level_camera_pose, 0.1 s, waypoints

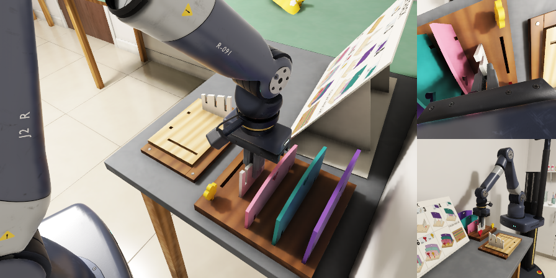R 60 456 378, -1 100 0, -80 0 60, 6. Camera 516, -4 70 72, 100 6 0
R515614344499600500420500560006

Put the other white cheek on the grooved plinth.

R513608346499600500413499550000
